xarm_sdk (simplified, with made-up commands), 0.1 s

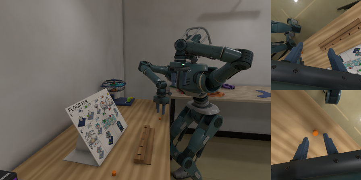R 334 49 62, -1 -1 -100, -38 92 0, 40. L 369 301 331, 0 -1 -100, 99 16 0, 68. Base. Camera 914 1059 507, -34 -91 -23, -94 35 0
right.set_servo_cartesian([333.6, 48.6, 62.5, -179.7, -0.6, -157.4])
right.set_gripper_position(308)
left.set_servo_cartesian([369.0, 301.3, 330.9, 179.8, 0.4, 99.2])
left.set_gripper_position(526)
base.move(0.0, 0.0, 0.0)

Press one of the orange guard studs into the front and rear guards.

right.set_servo_cartesian([333.5, 48.5, 37.5, -179.9, -0.3, -157.4])
left.set_servo_cartesian([368.8, 301.1, 331.0, 179.8, 0.4, 99.2])
base.move(0.1, 0.0, 0.0)
